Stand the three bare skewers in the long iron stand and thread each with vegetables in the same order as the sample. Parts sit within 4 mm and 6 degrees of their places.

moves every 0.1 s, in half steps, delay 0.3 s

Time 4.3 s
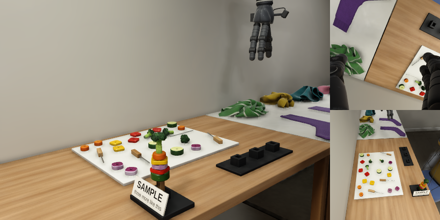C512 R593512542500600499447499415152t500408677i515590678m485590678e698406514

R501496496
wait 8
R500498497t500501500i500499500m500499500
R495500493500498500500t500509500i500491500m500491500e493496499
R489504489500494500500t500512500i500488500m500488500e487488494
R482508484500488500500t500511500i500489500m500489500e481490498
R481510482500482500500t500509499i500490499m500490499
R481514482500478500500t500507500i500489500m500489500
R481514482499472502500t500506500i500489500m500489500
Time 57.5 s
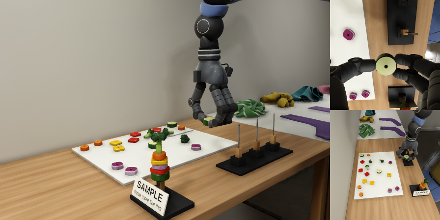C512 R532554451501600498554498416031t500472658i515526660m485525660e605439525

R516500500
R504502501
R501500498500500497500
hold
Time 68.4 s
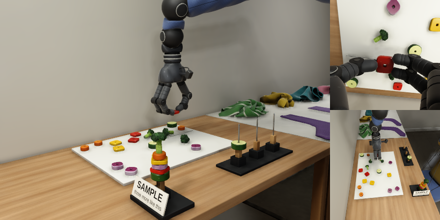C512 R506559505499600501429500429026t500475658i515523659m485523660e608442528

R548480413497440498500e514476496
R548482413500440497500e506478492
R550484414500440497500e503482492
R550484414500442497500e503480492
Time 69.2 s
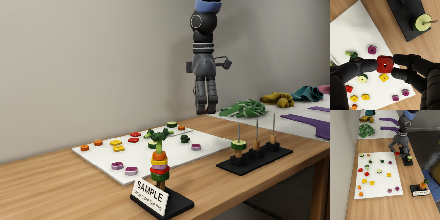C512 R528551468499600502512502401026t500475658i515523659m485523660e614429524

R552494424500448497500e493486489
R542498447498466499500e497490490
R529502469498484499500
R519504489498494499500
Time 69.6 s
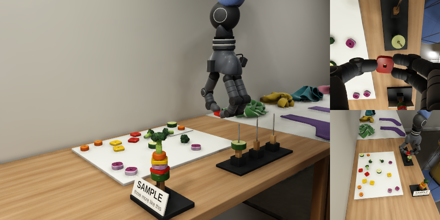C512 R540549450499600502554502416026t500475658i515523659m485523660e613424521

R510504500
R504502501498500499500
hold
hold
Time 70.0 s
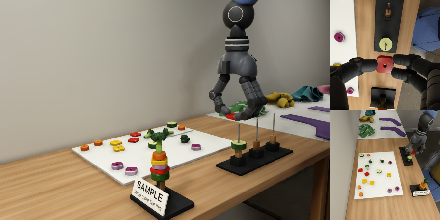C512 R545550445499600501564502423026t500475658i515523659m485523660e612422520

R512502507
R522506517
R520508516
R514508508
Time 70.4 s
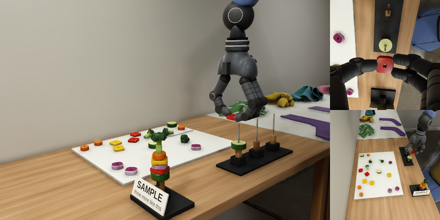C512 R546550446499600501564501423026t500475658i515523659m485523660e613423520

R506508502
R500508497
R501508496
R502508497
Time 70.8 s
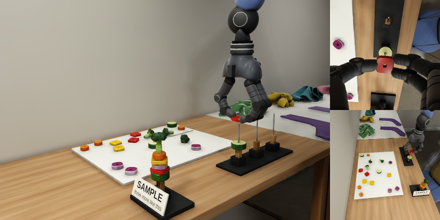C512 R550553449499600500564501423026t500475658i515523659m485523660e617426524

R501510498
R500512497
R500524497e490514503
R500538497
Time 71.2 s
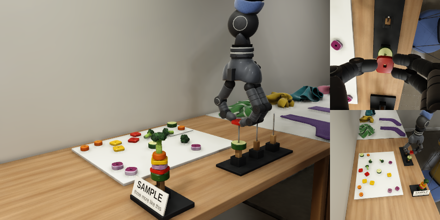C512 R550555449499600501564501423026t500475658i515523659m485523660e616427524

R500544497
R502542497
R502528497
R502512497t500510496i500492497m500490495
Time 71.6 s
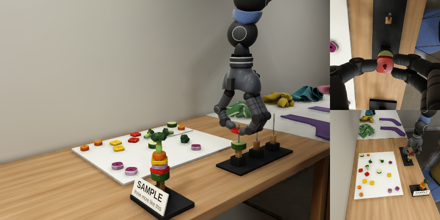C512 R550562449499600501564501423026t500475658i515523659m485523660e613430525

R501502496t500503499i500497499m500496499
Rt500499500i500501500m500501500
R500498497t500498500i500502500m500502500
Rt500497499i500504500m500504500
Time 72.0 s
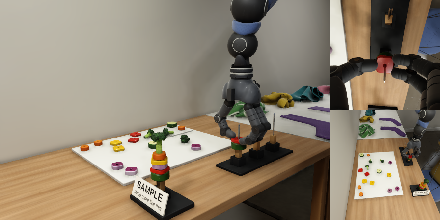C512 R550568449499600501564501423026t500474658i515523659m485523660e610435526

R501498498t500496500i500504500m500504500
Rt500494500i500507500m500507500
Rt500496500
Rm500503500
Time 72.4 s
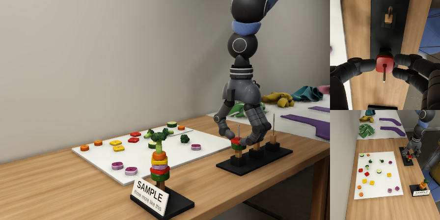C512 R550568449499600501564501423032t500471658i515526660m485526660e610435526

hold
hold
hold
R500486497
R500472497
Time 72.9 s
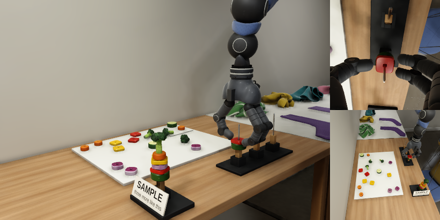C512 R550568449499600501564501423043t500466658i515532660m485532660e610435526

R502450497e525468494
R498432496t500502500
R478426493500504500500i500498500m500498499
R452438490500510500500
